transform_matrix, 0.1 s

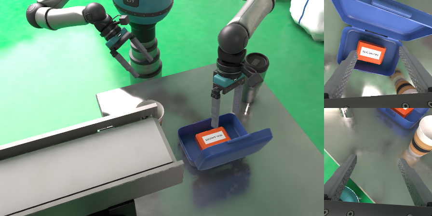R 286 147 129, 6 75 -66, 100 -9 0, 80. L 420 476 181, 20 13 -97, 91 -39 14, 80. Camera 1006 556 883, -59 -27 -76, -42 91 0
right matrix: 0.059 0.996 0.062 0.286 0.658 -0.085 0.748 0.147 0.750 -0.003 -0.661 0.129; gripper: 0.080
left matrix: 0.362 0.910 0.203 0.420 0.910 -0.392 0.134 0.476 0.202 0.137 -0.970 0.181; gripper: 0.080

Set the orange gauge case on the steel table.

right matrix: 0.059 0.996 0.062 0.286 0.659 -0.085 0.748 0.147 0.750 -0.003 -0.661 0.129
left matrix: 0.147 0.972 0.181 0.407 0.987 -0.156 0.041 0.465 0.068 0.173 -0.983 0.165
